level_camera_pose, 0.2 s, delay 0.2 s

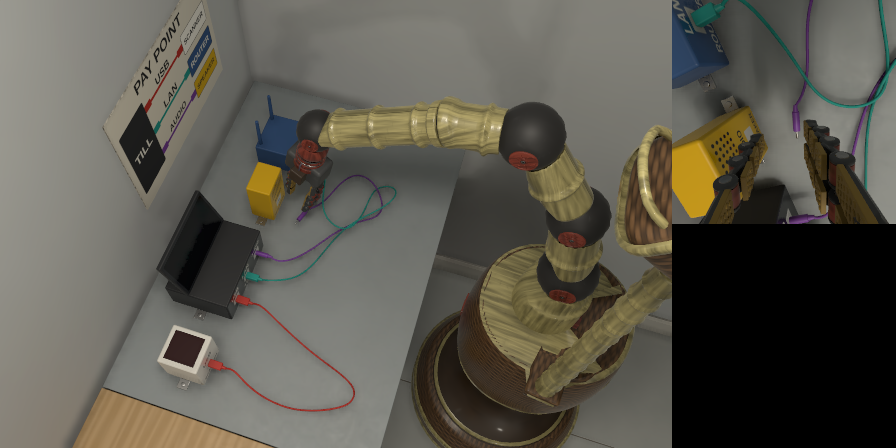R -93 1307 772, -17 98 6, 78 17 -61, 42. Camera 1408, -1 88 47, 100 1 0
R477827443483598506578517439042

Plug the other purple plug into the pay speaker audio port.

R478833444499600500581501442042
